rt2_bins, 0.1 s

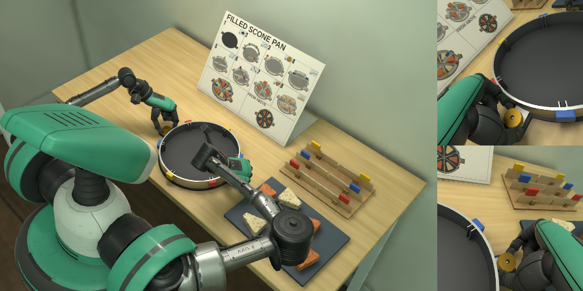R 493 -24 888, 13 19 -97, 82 -57 0, 14, tips 15 27 124, 16 67 125, 7 45 63, -10 43 56, -22 41 51. L 479 280 888, -14 -20 -97, -83 56 0, 15, tips 15 -25 124, 15 -66 125, 7 -44 65, -10 -43 58, -22 -41 52. Base. Camera -170 -585 2002, 48 46 -75, 70 -71 1

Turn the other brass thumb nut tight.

0 129 128 128 129 129 163 215 128 127 128 128 129 128 128 128 128 128 128 128 128 128 128 128 128 128 129 129 162 213 128 128 128 128 127 128 128 128 128 128 128 128 128 128 128 128 128 128
